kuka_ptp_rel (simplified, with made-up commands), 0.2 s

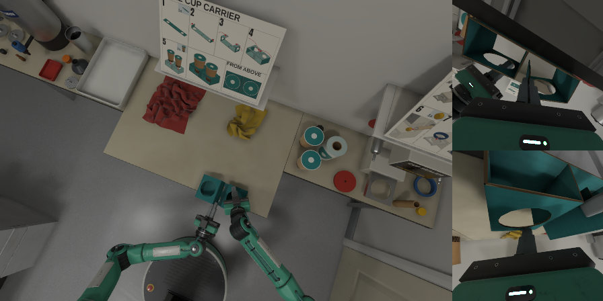R joints 60 33 -76 99 32 -50 -136, 701 -55 858, 67 38 -64, -50 87 -1, 0. L joints 19 13 -59 101 -62 -62 -82, 604 4 840, 100 0 0, 0 95 -31, 2. Torso joints 608. Base. Camera 662 -25 1973, 18 7 -98, 37 -93 0

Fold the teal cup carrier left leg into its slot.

L: PTP_REL {A1 0.49, A2 -0.32, A3 -1.15, A4 -1.37, A5 -0.39, A6 -0.50, A7 -3.83}
L: GRIP(0.0)
